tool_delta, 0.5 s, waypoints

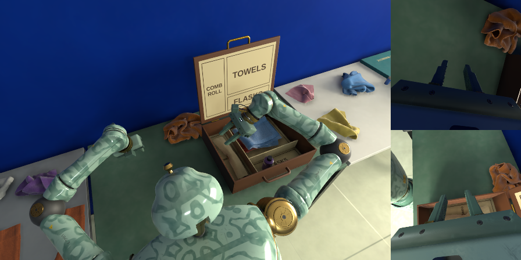R 88 704 569, -66 74 -15, -37 -14 92, 40. L -284 760 551, 7 92 39, 93 -20 31, 37. Base. Camera 924, -3 75 66, 100 5 0

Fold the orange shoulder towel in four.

R500499500500500500500 L500500499 B511500501
